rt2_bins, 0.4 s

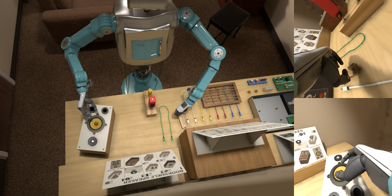R 498 -391 1069, 54 54 -64, 70 -71 0, 20, tips 15 22 124, 16 71 125, 6 43 74. L 521 204 849, 24 9 -97, -36 93 0, 9, tips 17 -30 107, 18 -64 108, 6 -43 74. Base. Camera 922 -166 2238, -37 9 -92, 15 99 4

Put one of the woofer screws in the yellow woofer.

0 128 128 128 128 128 128 202 128 128 128 128 128 128 128 128 128 127 129 105 128 128 128 231 128 128 128 128 128 128 128 128 128 128 128 128
